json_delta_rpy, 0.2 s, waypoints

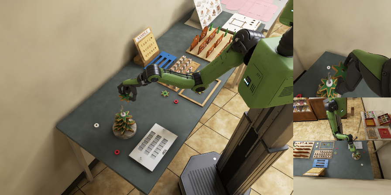R 598 -270 237, 32 26 -91, 65 -76 1, 26, tips 17 19 107, 16 74 108, 6 45 63, -10 42 56. Base. Camera 668 526 1159, -15 -64 -76, -98 22 1

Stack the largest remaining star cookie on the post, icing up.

{"arm": {"position": {"x": 18.2, "y": 24.8, "z": 0.5}, "rotation": {"roll": 0.7, "pitch": -0.3, "yaw": 4.0}, "grip": 0.11, "thumb": {"thumb_x": 0.1, "thumb_y": 5.4, "thumb_z": -1.6}, "index": {"index_x": 1.0, "index_y": -7.3, "index_z": -2.7}, "middle": {"middle_x": 0.0, "middle_y": 0.0, "middle_z": -0.1}, "ring": {"ring_x": 0.0, "ring_y": -0.4, "ring_z": 0.6}}}
